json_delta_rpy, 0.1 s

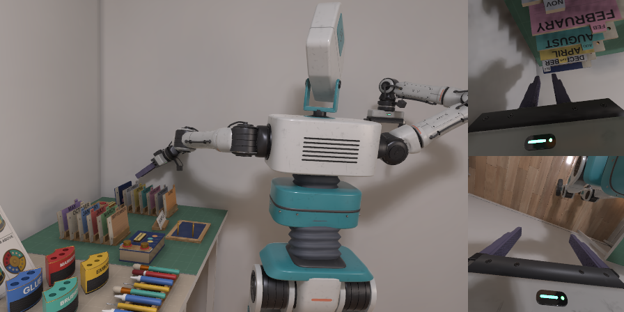R 286 -335 375, 0 0 -100, 0 100 0, 128. L 628 675 152, 20 76 -61, -96 26 0, 31. Base. Camera -1027 360 561, 98 -8 -17, -7 -100 6

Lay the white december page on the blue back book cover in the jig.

{}
